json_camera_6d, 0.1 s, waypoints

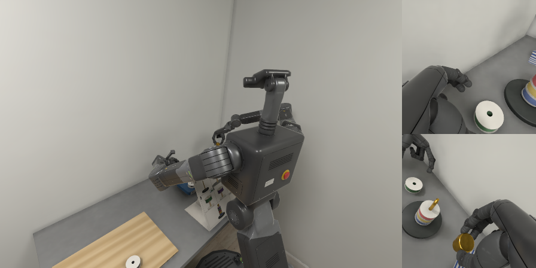R 128 69 1341, -6 91 41, -90 -22 36, 23, tips 15 27 124, 24 65 125, 5 65 125, -11 43 56, -22 42 51. L -159 240 1318, 64 59 49, 29 41 -87, 81, tips 15 2 124, 24 -95 125, 7 -95 125, -10 -40 66, -21 -39 59. Base. Camera 828, 6 -91 -41
{"right": {"position": [0.128, 0.069, 1.341], "rotation": [-0.422, 0.351, -0.836, -0.904, -0.223, 0.363], "gripper": 0.023, "thumb": [0.015, 0.027, 0.124], "index": [0.024, 0.065, 0.125], "middle": [0.005, 0.065, 0.125], "ring": [-0.011, 0.043, 0.056], "little": [-0.022, 0.042, 0.051]}, "left": {"position": [-0.159, 0.240, 1.318], "rotation": [0.714, -0.694, -0.087, 0.290, 0.407, -0.866], "gripper": 0.081, "thumb": [0.015, 0.002, 0.124], "index": [0.024, -0.095, 0.125], "middle": [0.007, -0.095, 0.125], "ring": [-0.010, -0.040, 0.066], "little": [-0.021, -0.039, 0.059]}, "base": [0.000, 0.000, 0.000]}

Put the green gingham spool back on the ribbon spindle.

{"right": {"position": [0.128, 0.068, 1.342], "rotation": [-0.418, 0.350, -0.838, -0.907, -0.218, 0.361], "gripper": 0.009, "thumb": [0.017, 0.042, 0.120], "index": [0.023, 0.057, 0.124], "middle": [0.006, 0.058, 0.122], "ring": [-0.010, 0.042, 0.056], "little": [-0.022, 0.042, 0.051]}, "left": {"position": [-0.155, 0.244, 1.322], "rotation": [0.715, -0.694, -0.087, 0.290, 0.408, -0.866], "gripper": 0.081, "thumb": [0.016, 0.002, 0.124], "index": [0.024, -0.095, 0.125], "middle": [0.006, -0.095, 0.125], "ring": [-0.010, -0.039, 0.065], "little": [-0.022, -0.039, 0.058]}, "base": [0.000, 0.000, 0.000]}
